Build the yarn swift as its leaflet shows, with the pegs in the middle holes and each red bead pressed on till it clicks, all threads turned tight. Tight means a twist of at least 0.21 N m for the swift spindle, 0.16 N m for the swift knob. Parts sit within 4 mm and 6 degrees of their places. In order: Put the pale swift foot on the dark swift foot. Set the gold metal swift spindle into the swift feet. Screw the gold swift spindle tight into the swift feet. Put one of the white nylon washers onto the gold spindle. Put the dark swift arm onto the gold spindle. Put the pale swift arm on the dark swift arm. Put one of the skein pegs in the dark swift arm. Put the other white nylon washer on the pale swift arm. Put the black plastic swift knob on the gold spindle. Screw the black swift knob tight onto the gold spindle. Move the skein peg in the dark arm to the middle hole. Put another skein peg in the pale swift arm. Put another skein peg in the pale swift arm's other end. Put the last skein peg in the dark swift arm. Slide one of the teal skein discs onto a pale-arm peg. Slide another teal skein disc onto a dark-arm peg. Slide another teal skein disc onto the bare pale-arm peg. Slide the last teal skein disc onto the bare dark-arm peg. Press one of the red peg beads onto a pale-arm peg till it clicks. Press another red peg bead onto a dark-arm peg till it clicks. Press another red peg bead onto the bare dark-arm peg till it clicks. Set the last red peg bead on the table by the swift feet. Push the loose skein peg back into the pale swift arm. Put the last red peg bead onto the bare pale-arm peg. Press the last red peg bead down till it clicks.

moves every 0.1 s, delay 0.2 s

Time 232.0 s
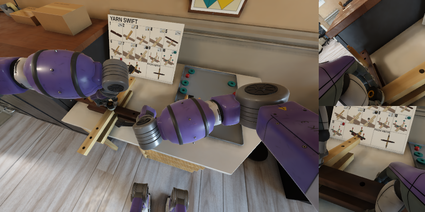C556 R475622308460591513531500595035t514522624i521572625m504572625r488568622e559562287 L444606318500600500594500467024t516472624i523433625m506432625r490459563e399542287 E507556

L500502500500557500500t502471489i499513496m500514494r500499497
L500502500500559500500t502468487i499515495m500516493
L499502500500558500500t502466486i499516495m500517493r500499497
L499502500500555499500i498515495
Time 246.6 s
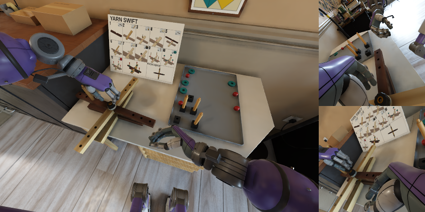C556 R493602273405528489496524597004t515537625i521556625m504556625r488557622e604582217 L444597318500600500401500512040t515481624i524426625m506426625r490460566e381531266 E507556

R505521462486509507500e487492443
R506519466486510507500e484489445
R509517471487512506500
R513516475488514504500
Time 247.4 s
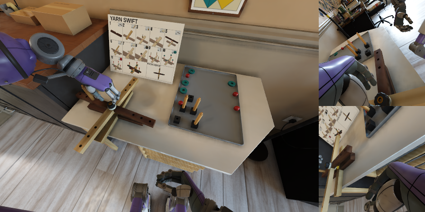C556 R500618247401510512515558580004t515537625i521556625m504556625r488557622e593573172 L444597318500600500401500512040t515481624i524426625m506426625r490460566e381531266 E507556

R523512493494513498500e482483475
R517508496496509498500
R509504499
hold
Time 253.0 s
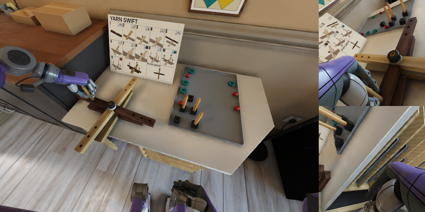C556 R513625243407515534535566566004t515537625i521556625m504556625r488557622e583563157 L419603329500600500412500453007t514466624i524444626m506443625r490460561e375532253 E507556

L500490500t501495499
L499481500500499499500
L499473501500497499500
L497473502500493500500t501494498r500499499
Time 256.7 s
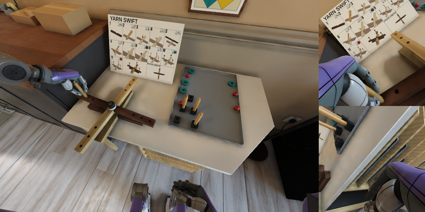C556 R513625243407515535535566566004t515537625i521556625m504556625r488557622e583563157 L409602333500600500463500407007t515465624i524444625m506444625r490458558e373533245 E507556

hold
hold
hold
L500500499
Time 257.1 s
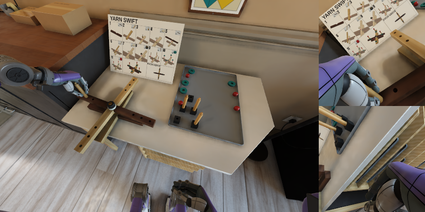C556 R513625243407515535535566566004t515537625i521556625m504556625r488557622e583563157 L409604333500600500463500407007t515465624i524444625m506444625r490458558e373533245 E507556

L499500497
L498500495
L498500494
L498500495
L499501496
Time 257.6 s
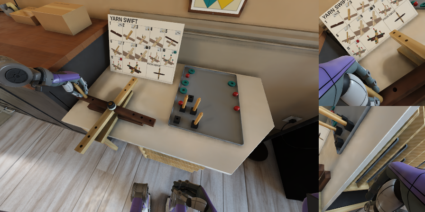C556 R513625243407515535535566566004t515537625i521556625m504556625r488557622e583563157 L409604331500600500463500407007t515465624i524444625m506444625r490458558e373533244 E507556

hold
hold
hold
Lt501496499i499504499
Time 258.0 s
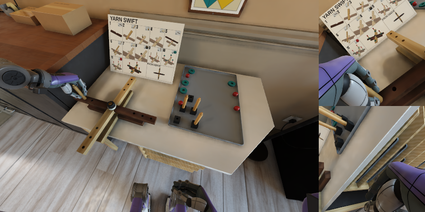C556 R513625243407515534535566566004t515537625i521556625m504556625r488557622e583563157 L409604330500600500463500407007t515465624i524444625m506444625r490458558e372533242 E507556

Lt500499500i500501500m500501500
Lt500501500i500499500m500499500
Lt500501500i500498500m500498500
Lt500502500i500498500m500497500
Lt500503500i500497500m500497500
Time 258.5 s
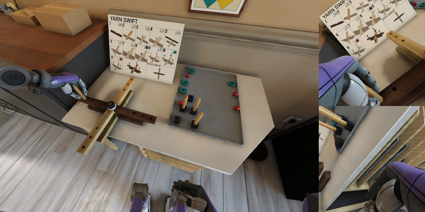C556 R513625243407515534535566566004t515537625i521556625m504556625r488557622e583563157 L408604330500600500463500407008t515467624i524443626m506443625r490458558e372533242 E507556

hold
Lt500501500i500496500m500497500r500501504
L500499500t500501500i500496500m500496500r500501505
L500496500t500502500i500495500m500495500r500502506
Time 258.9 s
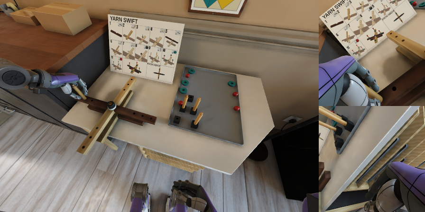C556 R513625243407515534535566566004t515537625i521556625m504556625r488557622e583563157 L408604330500600500463500407014t515469624i524440626m506440625r490458558e372533242 E507556

L500491500r500501504
L500478500r500501503
L500466500
L500456500r500500501
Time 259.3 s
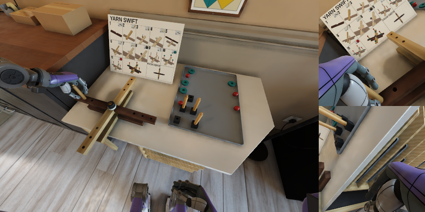C556 R513625243407515535535566566004t515537625i521556625m504556625r488557622e583563157 L409602330500600500463500407021t515471624i524435626m507435625r490460564e372533242 E507556

L500454500
L500462500
L500474500
L500487500
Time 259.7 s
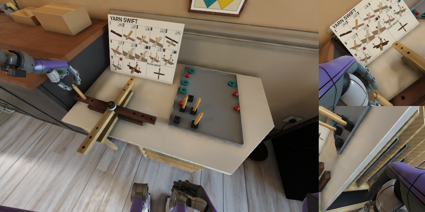C556 R513625243407515535535566566004t515537625i521556625m504556625r488557622e583563157 L408586330500600500463500407022t515471624i524435626m507435625r490460566e372532239 E507556

hold
hold
L501500500t500501500
L507500499500502500500i500499499m500499500
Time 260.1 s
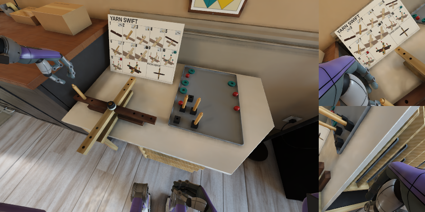C556 R513625243407515534535566566004t515537625i521556625m504556625r488557622e583563157 L408579330500600500463500407022t515471624i524435626m507435625r490460566e372531239 E507556

L516499497500504500500
L530498494500508500500i500499500
L543497491500511500500
L552498489500514499500
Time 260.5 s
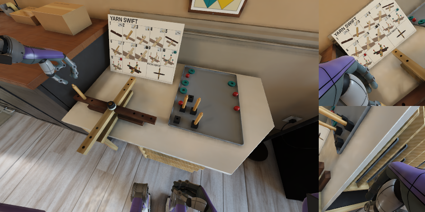C556 R513625243407515534535566566004t515537625i521556625m504556625r488557622e583563157 L413578329500600500459500409023t514472624i524434625m507434625r490460566e372531239 E507556

L555498488500515499500
L557499487500516500500
L558500487500516500500
Re500500500 L557500488500515500500e511494532
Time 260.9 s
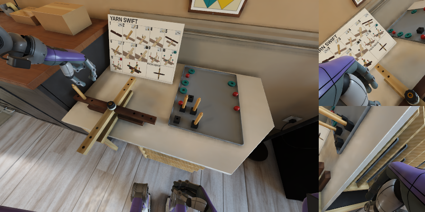C556 R513625243407515535535566566004t515537625i521556625m504556625r488557622e583563157 L434577325500600500442500418024t514472624i524433625m507434625r490460566e373530246 E507556

L557500488500515499500e514491536
L555501488500515499500
L556503487500516499500
L555504488500515500500
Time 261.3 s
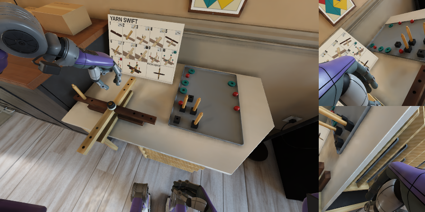C556 R513625243407515535535566566004t515537625i521556625m504556625r488557622e583563157 L461578319500600500424500435024t514472624i524434625m507434625r490460566e379528263 E507556

L557504488500515500500
L557505488500515499500e535496542
L556505488500515499500
L556506488500515499500
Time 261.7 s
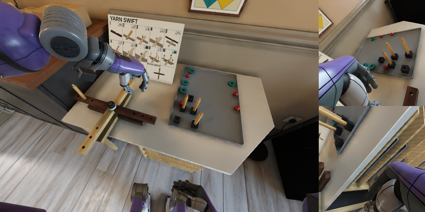C556 R513625243407515535535566566004t515537625i521556625m504556625r488557622e583563157 L481579314499600500413499451024t514472624i524434625m507434625r490460566e388527276 E507556

L556508488500515500500
L556508488500515500500e548502533
L556508488500515499500e552502529
L556509488500515499500e553505525
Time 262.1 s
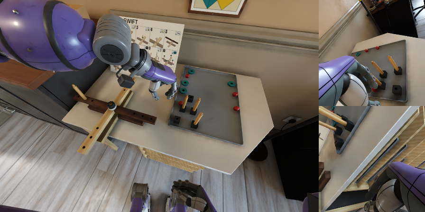C556 R513626243407515535535566566004t515537625i521556625m504556625r488557622e583564157 L504583310499600500404499471024t514472624i524434625m507434625r490460566e404528292 E507556

L554510488501515499500e553507520
L550512488500514500500e549509515
L543512491500512499500e544510510
L529512494500508499500
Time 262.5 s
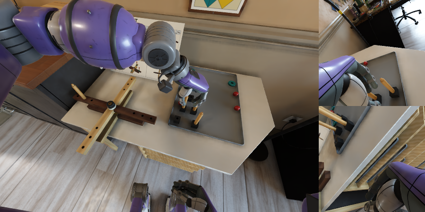C556 R513625242407515535535566566004t515537625i521556625m504556625r488557622e583563156 L527586304499600500400499492024t514472624i524434625m507434625r490460566e426528303 E507556

L516510496501504499500
L507505499501502499500
hold
hold
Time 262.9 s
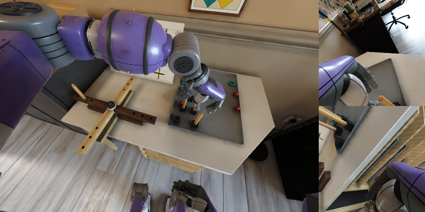C556 R513625242407515535535566566004t515537625i521556625m504556625r488557622e583563157 L538590302500600500400500502024t514472624i524434625m507434625r490460566e440532306 E507556

hold
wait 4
L500504499
L500508499
L500517499
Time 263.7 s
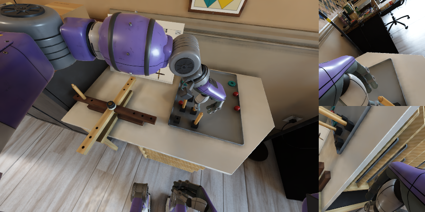C556 R513625242407515535535566566004t515537625i521556625m504556625r488557622e583563157 L538590302500600500400500503024t514472624i524434625m507434625r490460566e440532306 E507556

L501524500
L501530500
L500532500
L500531500e504515498
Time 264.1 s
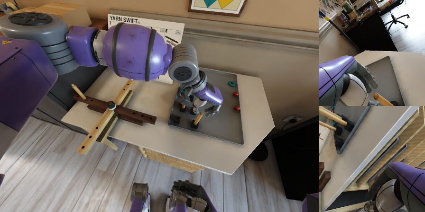C556 R513625242407515534535566566004t515537625i521556625m504556625r488557622e583563157 L538597302500600500400500503024t514472624i524434625m507434625r490460566e441536306 E507556

L500529500t501498500i499503500m500502500
L500521501500500500500t501497500i499502500m500501500
L499513500t501493499i499504499m500503499r500500497
L500505500t500499500i500501500m499500500r500500501
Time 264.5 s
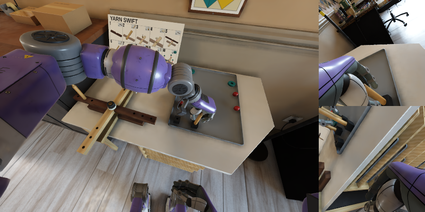C556 R513625243407515535535566566004t515537625i521556625m504556625r488557622e583563157 L538610302500600500400500503023t515472624i524434625m507434625r490460566e442543305 E507556

Lt500497499i500503499m500502499r500500499
Lt500503501i501499501m500500501r500500502
Lt500500501i500502501m500501501
Lt500498501i500503501m500503501r500500501
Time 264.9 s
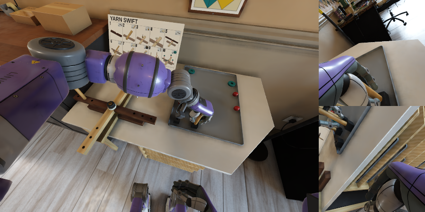C556 R513625243407515535535566566004t515537625i521556625m504556625r488557622e583563157 L538613302500600500400500503016t515468624i523438625m506436624r490460565e442546304 E507556

Lt500495500i500506500m500505500
Lt500494500i500507500m500506500
Lt500495500i500507500m500505500
Lt500500499i500502499m500505500
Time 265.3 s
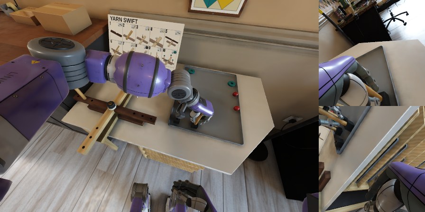C556 R513625243407515535535566566004t515537625i521556625m504556625r488557622e583563157 L538613302500600500400500503011t515466625i524441626m506440625r490460566e442546304 E507556

Lt500497499i499504498m500501499
Lt501492497i499505498m500502498r500500498
Lt501490498r500500497
Lt501492498
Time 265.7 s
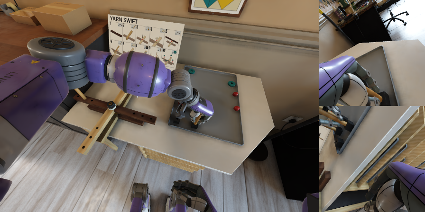C556 R513625243407515534535566566004t515537625i521556625m504556625r488557622e583563157 L538613302500600500400500503008t515466625i524444626m506443625r490460566e442545304 E507556

Lt501494498r500500497
Lr500500497
hold
L500498500
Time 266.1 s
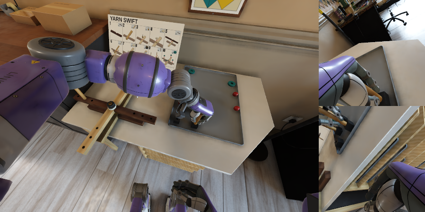C556 R513625243407515534535566566004t515537625i521556625m504556625r488557622e583563157 L538613302500600500400500503006t515464624i524444626m506442625r490460562e442546304 E507556

L500492500t501493498r500499499
L499484501
L494475504500498500500r500499499
L487468508500496500500m500503499r500499499
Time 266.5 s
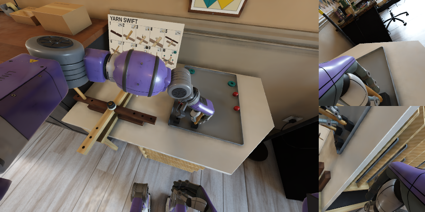C556 R513625243407515535535566566004t515537625i521556625m504556625r488557622e583563157 L538611302500600500400500503006t515464624i524444626m506442625r490459560e442545305 E507556

L475469516500492500500e475477499
L465476522500489501500
L456482527499487501500t501492498i499505498r500500499
L454486528499486500500
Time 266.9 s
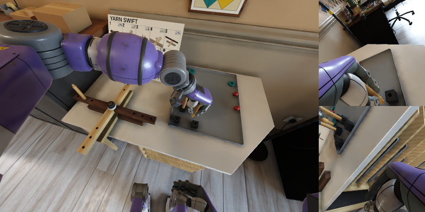C556 R513625242407515534535566566004t515537625i521556625m504556625r488557622e583563157 L531599307500600501400500495006t515464624i524444626m506442625r490458559e436538305 E507556

L452489530500485500500
L451490531500485500500r500499499e459491482
L452492530500486500500
L453493530500485501500
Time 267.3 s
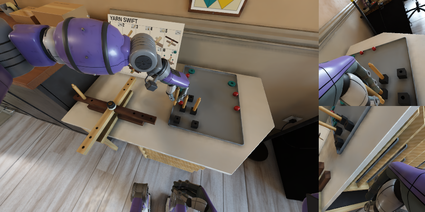C556 R513625242407515534535566566004t515537625i521556625m504556625r488557622e583563157 L512593318500600500403500474006t515464624i525445626m506442625r490458558e418533300 E507556

L452495530500485501500
L452496530500485500500
L450498531500485500500e477497482
L451499531500485501500e481496484
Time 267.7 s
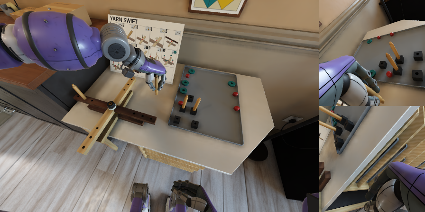C556 R513625243407515534535566566004t515537625i521556625m504556625r488557622e583564157 L492591331500600500411500455006t515464624i525445626m507442625r490457558e404532292 E507556

L451500531500485501500e482498484
L452502530500485500500e485501486
L455505528500486500500e489502489
L461507524501488500500e492502491
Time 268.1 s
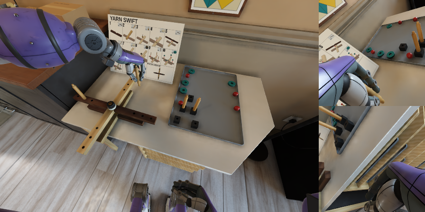C556 R513625242407515534535566566004t515537625i521556625m504556625r488557622e583563157 L471590343500600500422500437006t515464624i525445626m506442625r490457558e395530284 E507556

L474508517501492501500
L485508509500496501500
L494505504500498500500
hold
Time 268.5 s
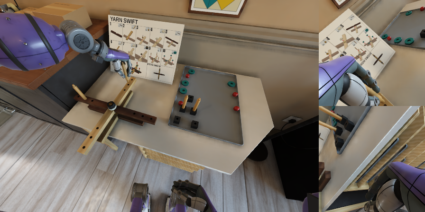C556 R513626243407515535535566566004t515537625i521556625m504556625r488557622e583564157 L458594352500600500433500426006t515464624i525445626m507442625r490457558e392532281 E507556

L500500501t502492498m500504499
hold
hold
Lt502493498m499503498
